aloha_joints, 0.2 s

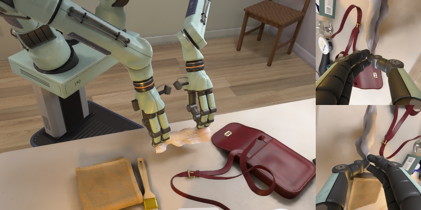R joints 31 36 40 115 -94 54 73, 624 -267 101, 34 -7 -94, 84 -43 33, 0, tips 0 -10 177, 15 5 178, -15 4 179. L joints 5 67 51 89 -105 58 39, 707 -117 101, 41 -30 -86, -79 35 -50, 0, tips 0 8 177, 15 -5 178, -15 -5 179. Torso joints 431. Camera 959 -828 790, -40 65 -64, 84 54 4
[0.089, 1.162, 0.891, 1.552, -1.840, 1.017, 0.674, 0.00, 0.000, 0.008, 0.177, 0.015, -0.005, 0.178, -0.015, -0.005, 0.179, 0.543, 0.625, 0.707, 1.999, -1.636, 0.935, 1.267, 0.00, 0.000, -0.010, 0.177, 0.015, 0.005, 0.178, -0.015, 0.004, 0.179, 0.431]

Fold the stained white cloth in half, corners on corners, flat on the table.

[0.091, 1.160, 0.893, 1.552, -1.841, 1.011, 0.671, 0.00, 0.000, -0.014, 0.165, 0.015, 0.012, 0.169, -0.015, 0.014, 0.169, 0.541, 0.620, 0.705, 2.003, -1.644, 0.933, 1.279, 0.00, 0.000, 0.012, 0.165, 0.015, -0.012, 0.170, -0.015, -0.014, 0.169, 0.430]
